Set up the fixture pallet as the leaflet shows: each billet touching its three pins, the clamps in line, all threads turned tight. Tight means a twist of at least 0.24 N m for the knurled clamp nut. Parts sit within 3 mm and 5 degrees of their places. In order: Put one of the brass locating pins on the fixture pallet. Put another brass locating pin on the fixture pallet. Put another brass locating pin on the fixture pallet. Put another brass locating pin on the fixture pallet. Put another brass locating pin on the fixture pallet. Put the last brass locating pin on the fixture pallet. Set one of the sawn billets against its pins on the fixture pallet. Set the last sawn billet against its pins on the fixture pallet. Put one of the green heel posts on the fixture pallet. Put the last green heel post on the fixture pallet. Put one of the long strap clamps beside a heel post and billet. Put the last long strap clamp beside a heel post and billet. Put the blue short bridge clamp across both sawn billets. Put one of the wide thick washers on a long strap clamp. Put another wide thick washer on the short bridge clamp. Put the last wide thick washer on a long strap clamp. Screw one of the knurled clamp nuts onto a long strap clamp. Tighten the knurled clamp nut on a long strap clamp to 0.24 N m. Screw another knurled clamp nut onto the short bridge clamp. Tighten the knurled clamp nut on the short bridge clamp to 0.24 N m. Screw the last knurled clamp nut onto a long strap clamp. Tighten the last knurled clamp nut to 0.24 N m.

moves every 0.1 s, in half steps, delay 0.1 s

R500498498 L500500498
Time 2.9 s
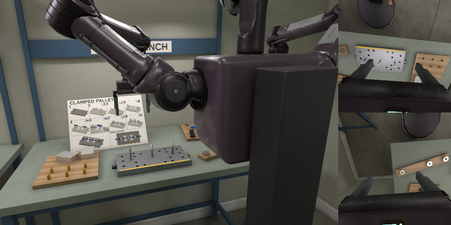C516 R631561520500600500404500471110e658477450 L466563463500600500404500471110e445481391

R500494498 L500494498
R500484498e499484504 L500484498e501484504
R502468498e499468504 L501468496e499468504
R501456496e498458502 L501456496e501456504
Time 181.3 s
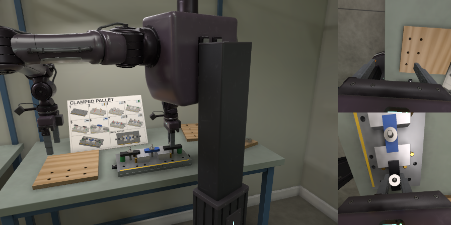C516 R504616504500600500473500596026e544515558 L393590442500600500475500597102e410502374

R502488498492500526500e575486514
R501492496489500533500e601492510
R499494496489500535500
R500496498489500535500
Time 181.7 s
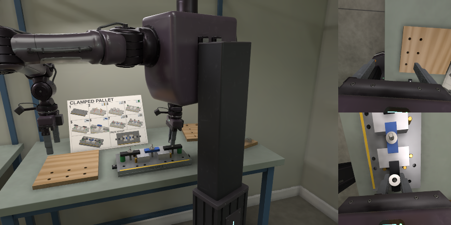C516 R503614503480598494473500596026e565514560 L393590442500600500475500597102e411502374

R500496498489500535500e622508477
R498496498489500535500e620512467
R498496498491500533500e610518459
R500496500491500533500
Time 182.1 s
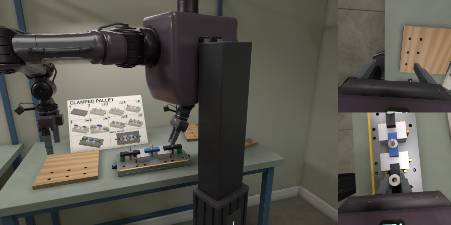C516 R502613503457589487473501596026e590517554 L393589442500600500475500597102e411501374

R500498500491500533500
R498496500492500530500e551504470
R500496500494500526500
R502498500496500517500
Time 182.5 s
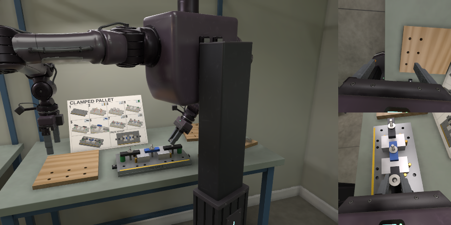C516 R502612503438576482473500596026e601517547 L393589442500600500475500597102e410501374

hold
hold
hold
hold
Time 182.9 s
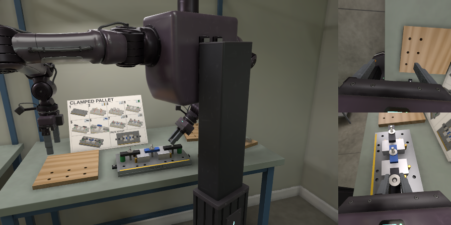C516 R502612503434573481473500596026e602517547 L393589442500600500475500597102e410501374

hold
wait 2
R502504498
R502510498
R502514500
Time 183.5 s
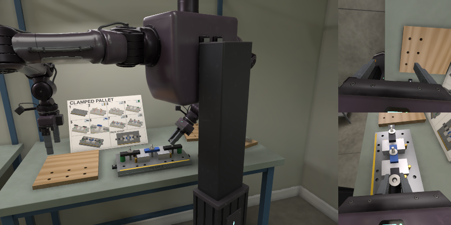C516 R502613503434573481473500596026e601518547 L393589442500600500475500597102e410501374

R502512500
R502506500
hold
hold
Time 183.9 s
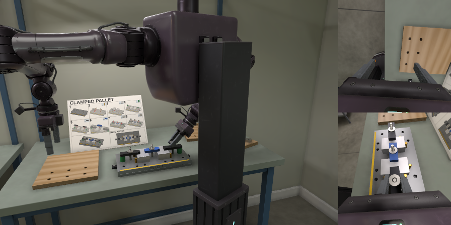C516 R502615503434573481473500596026e600519547 L393589442500600500475500597102e410501374

R502500500500500500514
hold
hold
hold
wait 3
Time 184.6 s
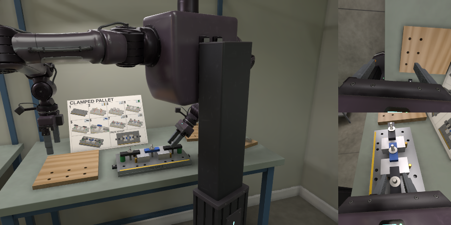C516 R502615503434573481473500596040e600519547 L393589442500600500475500597102e410501374

hold
R502494500 L502494500
R502480500e502484500 L502480500e500484500
R502466498e500470500 L504466499e500468500
R503462497e498464500 L504462499e498460502
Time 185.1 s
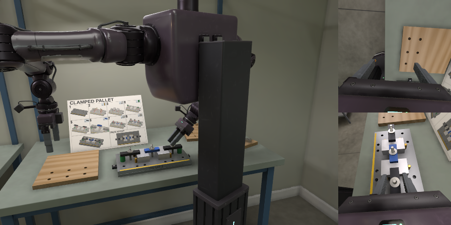C516 R502611503434573481473500596040e601515547 L393585442500600500475500597102e411498374

R503470497e496470501 L503470497e498466502
R502484500e496484501 L502482500e498480502
hold
R502500500
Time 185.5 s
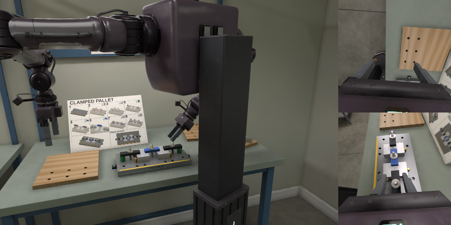C516 R502607503434573481473500596040e601511547 L393581442500600500475500597102e410493374

hold
hold
R522502499502500491512
R543504499504500483500
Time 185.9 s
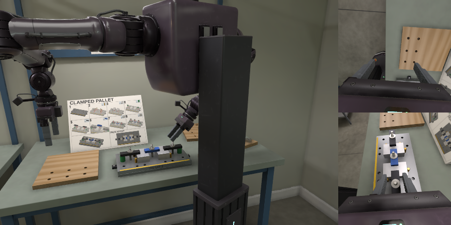C516 R503608503436575482472500596040e601511547 L393581442500600500475500597102e410493374

R557506500507500478500
R566508502508500474500
R570510501508500472500
R572510500508500472500
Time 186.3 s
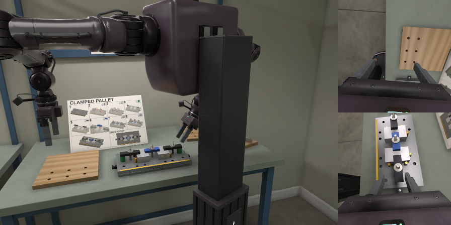C516 R517609504452587486473500596052e607506544 L393581442500600500475500597102e410493374

R574508500510500469500
R576508501510500469500
R576508501510500469500
R578510499509500467500
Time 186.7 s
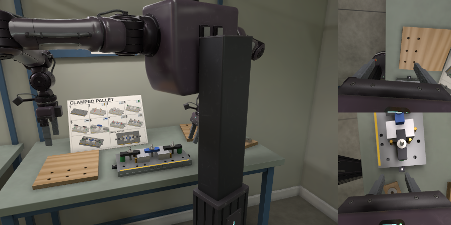C516 R533611504473596493473500596052e610504542 L393581442500600500475500597102e410493374

R571514498509500467500
R562520501508500470500
R541528501506500474500
R521530502506500480500
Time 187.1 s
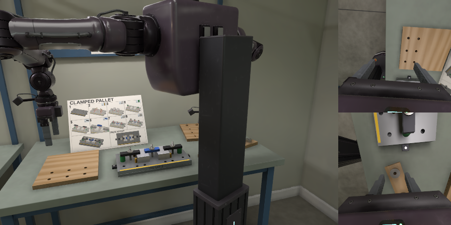C516 R546616504495600498473500596052e605507545 L393581442500600500475500597102e410493374

R508518500504500489500
R504506499
L503498497
hold
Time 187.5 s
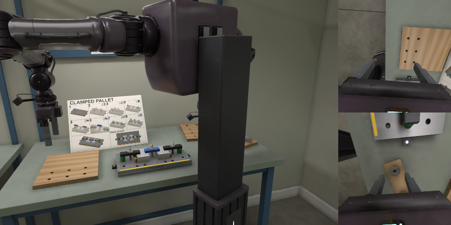C516 R547618504500600500473500596052e600511547 L393581442500600500475500597102e410493374

R503502497
R502516500
R500530500
R500536500
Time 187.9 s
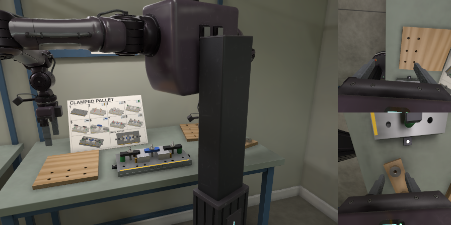C516 R547622504500600500473500596052e599512548 L393581442500600500475500597102e410493374

R502536500
R502532500500500500500
R502526498
R502514500
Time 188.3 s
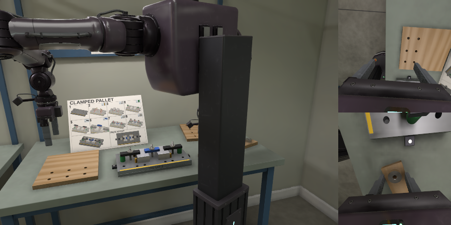C516 R546629504500600500473500596052e596516548 L393581442500600500475500597102e410493374

R502504500
hold
R502500500500500500460
R502500500500500500460
R502500500500500500460
hold
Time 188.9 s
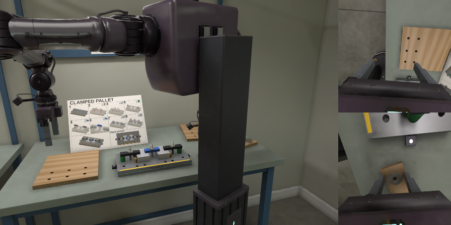C516 R546629504500600500473500596050e596516548 L393581442500600500475500597102e410493374

R502498500500500500460
R502498500500500500464
hold
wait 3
R500476498500492500500
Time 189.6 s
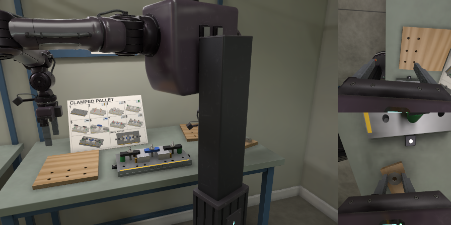C516 R546629504500600500473500596035e596516548 L393581442500600500475500597102e410493374

R493450497500484500500
R476438495500474500500
R455438490500466500500
R428450487500462500500
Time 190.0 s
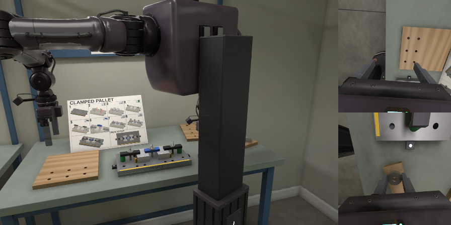C516 R543619504500600500458500591035e592514551 L394581442500600500475500597102e410493374

R407464486500462500500
R398472484502462500500
R395474480502462500500e346510516
R395474478500462500500e340476509
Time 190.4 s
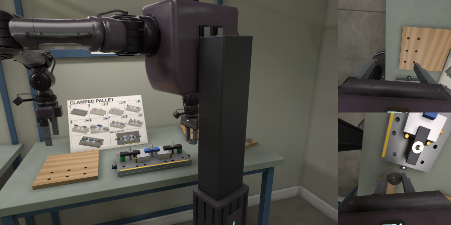C516 R522611500500600500434500575035e562520556 L393581443500600500475500597102e410493374

R398472482500462500500e346448499
R398472482500462500500e368446488
R398474482500462500500e384446477
R398474482498464500500e398448467
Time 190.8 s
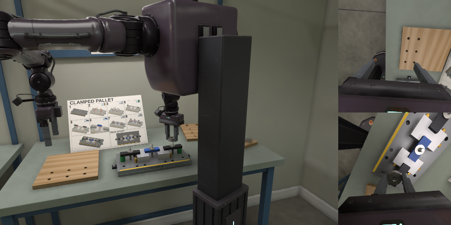C516 R498605496501600500415500553035e532509553 L393581442500600500475500597102e411493374

R398472484498464500500
R398472484500462502500
R398474484500462502500
R402478483500462502500
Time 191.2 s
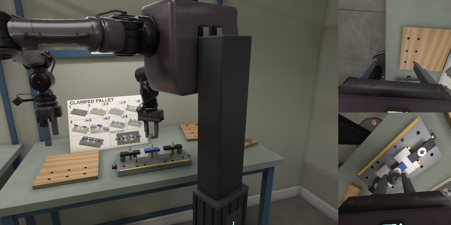C516 R475600493501600500404500526035e515502545 L393581442500600500475500597102e411493374

R408486484500462502500
R432514489500464500500
R456540494500466500500
R481550496498476502500e487532478
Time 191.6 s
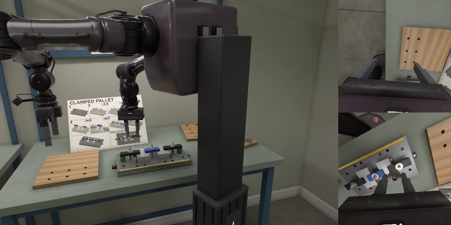C516 R457601490501600500400501498035e504501535 L393582442500600500475500597102e411493374

R498546500498488502500
R504528501
hold
hold
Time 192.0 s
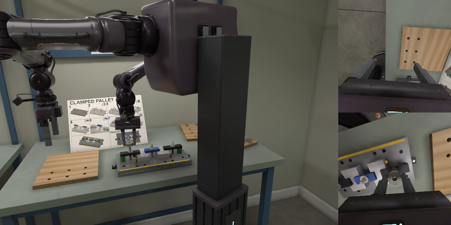C516 R455609490500600500401500490035e504506533 L393581443500600500475500597102e410493374

hold
R504498499500492500500
R504500501500484500500
R502500502500482500500
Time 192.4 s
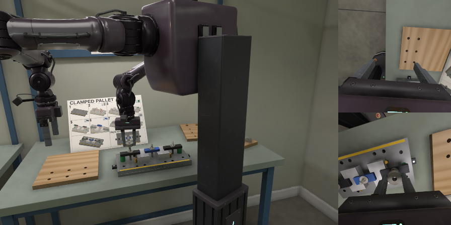C516 R455609490500600500401500486035e504505533 L393581442500600500475500597102e411493374

R502500502500482502500
R504500501500478502500
R504502499500474500500
R502506500500480500500
